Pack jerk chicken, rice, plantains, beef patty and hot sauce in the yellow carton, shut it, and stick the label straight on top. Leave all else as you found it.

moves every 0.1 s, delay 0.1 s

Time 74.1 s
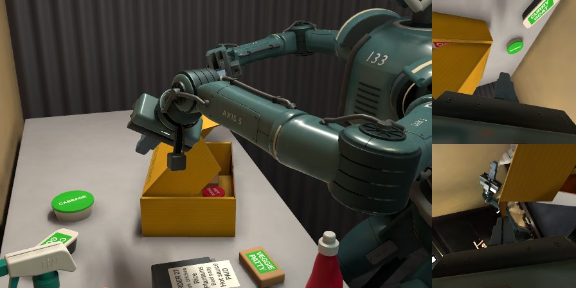C524 R506590525500500400522598500002e565585626 L467599466453568556414450488000e544566380

R503512500500500520500 L492507511494518505500
R503512500500500520500 L492507511494518506500
R502513500501500520500 L493507511494518506500e487503512
R502513500501500520500 L494507512494518505500e487501513
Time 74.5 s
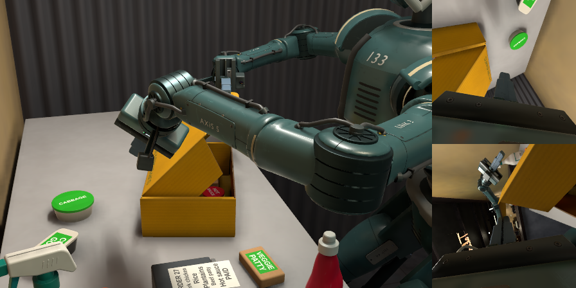C524 R508594525500500400494600500002e567588626 L464601470463570561419444515000e538568384

R501513500500500520500 L494507512494518505500
R501512500500500519500 L495508512495518506500
R500512500500501520500 L495508513495518506500
R499512500500501520500 L495508513494518505500
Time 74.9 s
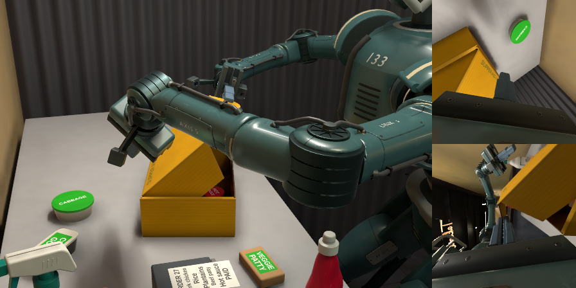C524 R509600525500500400463593500002e567591626 L462605476476573564432440543000e532570391

R499512500500501520500 L496508514494518505500
R498512500500501519500 L497508514494518505500
R497512500500501519500e499505498 L497509514494518506500
R497512500500501519500 L497509515494518506500
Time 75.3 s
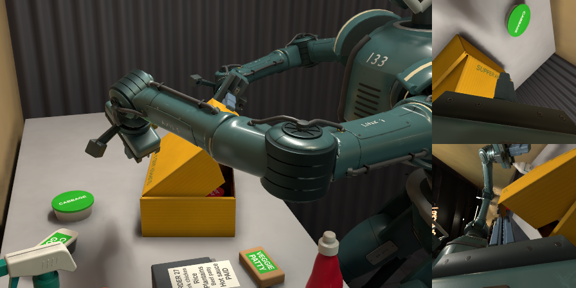C524 R509604525501500400439579499002e568594625 L461608482487577562451441564000e526572399

R496511500501501519500 L497509515494517505500
R496511500500501520500 L497509516494518505500
R496511500500501520500 L497510516494518505500e488500526
R496510500500501519500 L497510516495518505500e489497527
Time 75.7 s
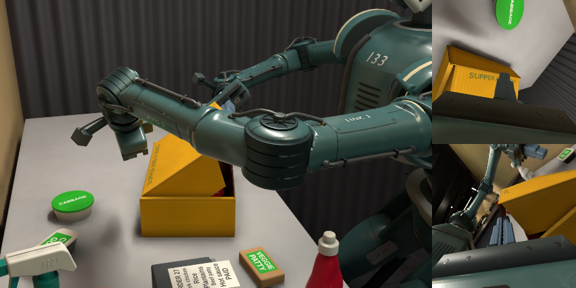C524 R509608525501500400422562499002e567596624 L460612488496581558470443577000e521573409

R495510500500501519500 L496511517495518505500e489500529
R495509500500501519500 L496512518494517505500
R495507500500501515500 L497509515495513504500
L499505508498507503500
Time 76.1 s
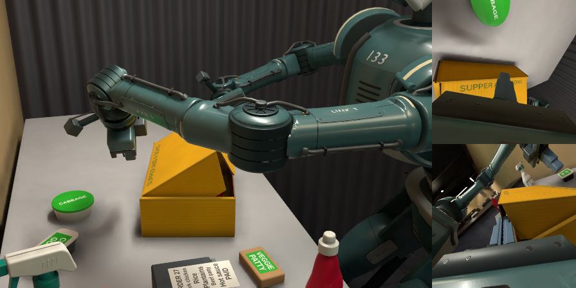C524 R508611525501500400409541499002e567599623 L458616495504585552493448585000e516573422

L499501501500502501500
hold
hold
R497502500500501503500 L499504504499502501500
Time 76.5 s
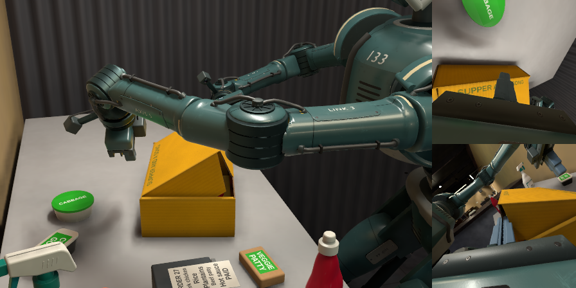C524 R507611525501500400408539499002e567599623 L458616495504585552495448586000e516573422

R497503500500501506540 L498508506498505502500
R501501500500501505540 L499507505
R507499500500501502540
R511497500500501500540
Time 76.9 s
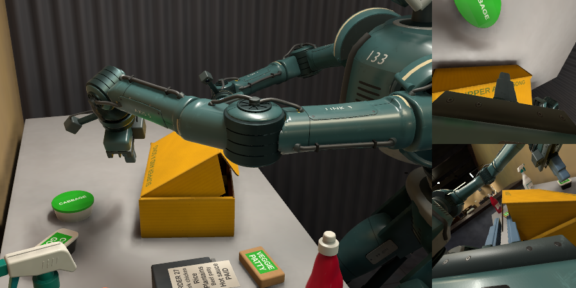C524 R508611525500500400406533500023e568599623 L458618497505586550500450587000e516574425

R511496503500500500537
R509497513500500500500
R506498524
R503499527
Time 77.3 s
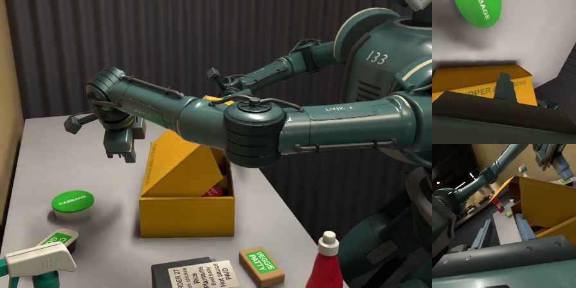C524 R512610530500500400406533500059e573596626 L458618497505586550500450586000e516574425

R500500523
R500500513
R500500505
hold
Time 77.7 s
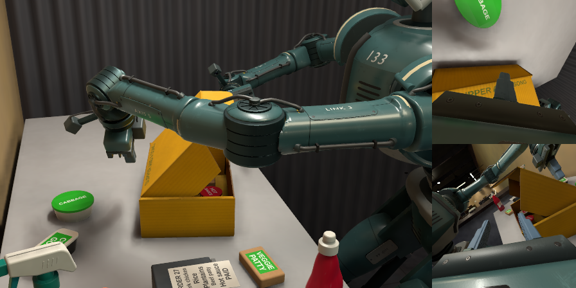C524 R512610536500500400406533500060e576593627 L458618497505586550500450586000e516574425

hold
R499493499503500502490 L501511500500499500500
R498486498507501504500 L503521499
R497478496511501506500 L506527498500498500500
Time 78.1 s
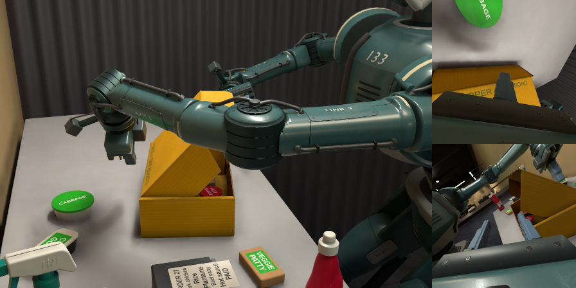C524 R512607536500504400405531502050e576591628 L458622497505586550499450587000e516576424

R496474496514501508500 L507525498500497500500
R495473496516501510500 L509517499e503505489
R495474496517502510500e495485502 L510507500e502500491
R496477495517502510500 L507500500e502498493
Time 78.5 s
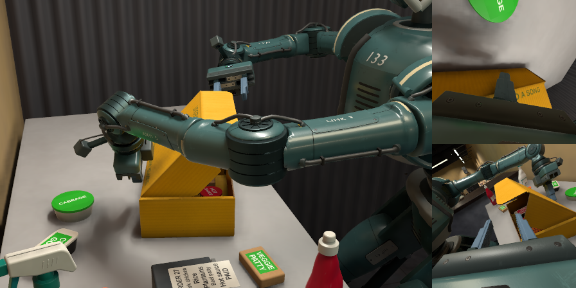C524 R510597534496526403402517509050e574586629 L462630496503587550497450587000e517579420

R495478494517502510500
R494481492517501509500
R493482490517501510500
R493484488517501510500
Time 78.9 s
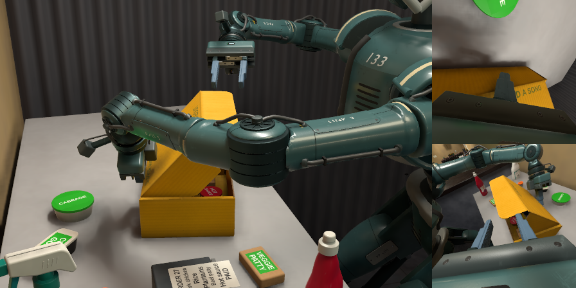C524 R508588531489548413401500513050e568581627 L462629496503587550497450587000e517579419

R493487486516502510500
R493489484516502510500
R493491482517502510500
R494492481517501510500
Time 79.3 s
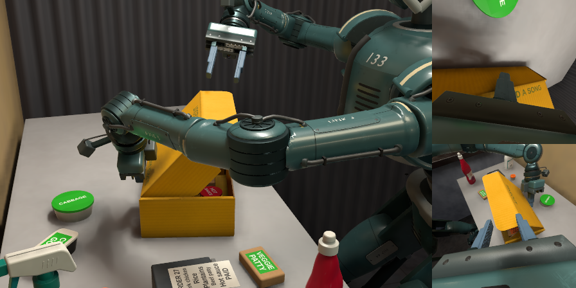C524 R505583525478565427402482513050e555577622 L462629496503587550497450587000e517579419

R494494480517501510500
R495496479517502510500
R495498478516502510500
R496499477516501510500
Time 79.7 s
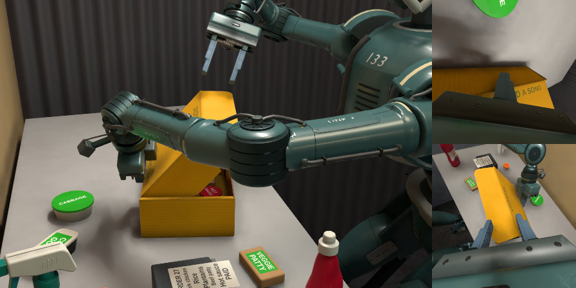C524 R502581516467576445407466509050e541570612 L462629496503587550497450587000e517579419

R496499475517501510500
R496499472517502510500
R496501471516502510500
R497507475513501508500
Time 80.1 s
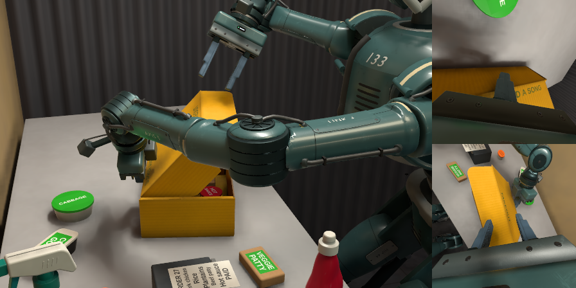C524 R500581505454582465413451501050e529559596 L462629496503587550497450587000e517579419

R498513480509501505500
R501520489505500503500
R504526497e498505498
R508529500e499510503
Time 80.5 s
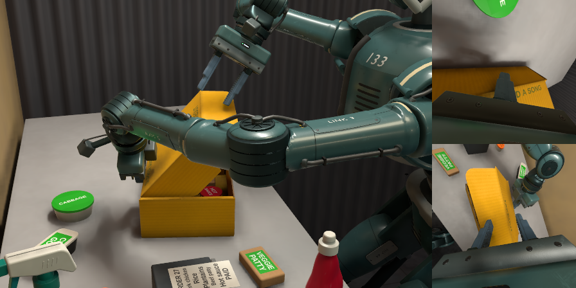C524 R500589500450582472415447497050e525558588 L462629496503587550497450587000e517579419

R510528501
R506529500
R499529500
R492529500
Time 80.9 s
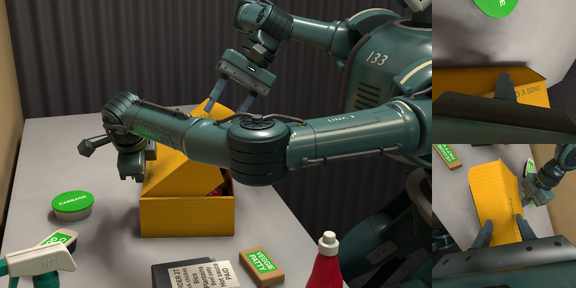C524 R503600500450582472415447497050e524564589 L462629496503587550497450587000e517579419

R488528500
R491528500
R498529500
R502527500
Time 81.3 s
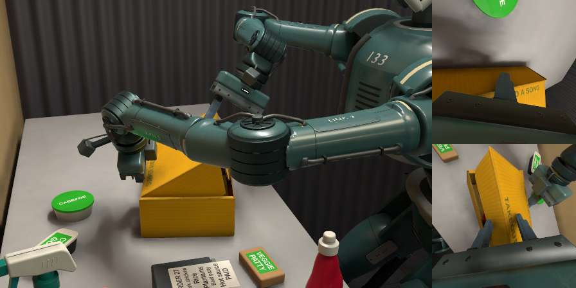C524 R501613500450582472415447496051e524571590 L462629496503587550497450587000e517579419

R502523500
R500514500
R499507500
hold
